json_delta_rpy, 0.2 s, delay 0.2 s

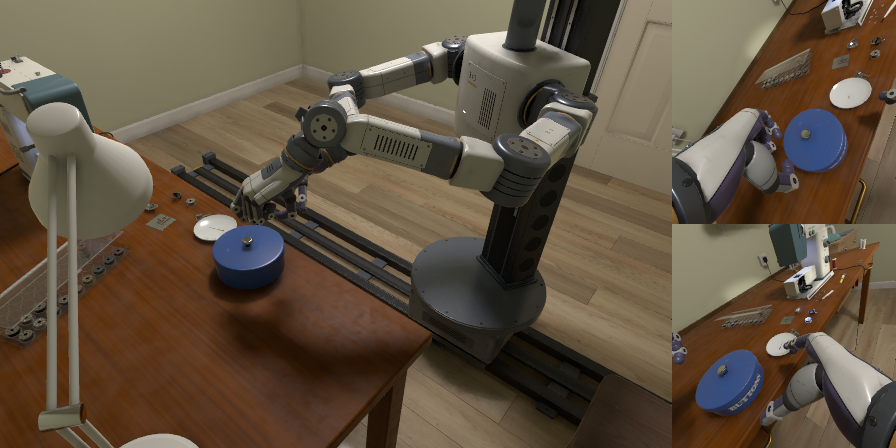R 696 119 67, 54 61 -57, 75 -66 0, 96, tips 15 -12 123, 24 106 124, 6 106 126, -10 40 66, -21 39 60. L 750 262 123, 4 1 -100, -99 11 -3, 22, tips 17 -22 107, 17 -72 107, 6 -44 74, -10 -41 66, -21 -40 59. Base. Camera 861 952 646, -27 -75 -61, -94 34 0

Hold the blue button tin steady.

{}
